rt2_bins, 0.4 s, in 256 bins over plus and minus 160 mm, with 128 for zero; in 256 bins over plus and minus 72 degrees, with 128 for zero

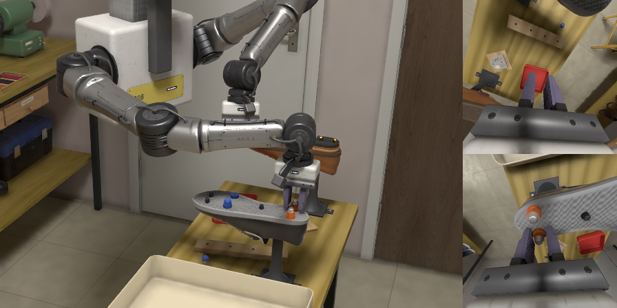R 689 -90 221, 1 0 -100, -90 -44 -1, 24. L 442 -21 270, 18 -19 -96, -71 -70 0, 18. Base. Camera 1586 -1257 1004, -63 66 -42, 72 70 3

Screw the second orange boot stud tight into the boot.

0 128 128 128 128 128 212 190 128 128 128 128 128 128 206 128 128 128
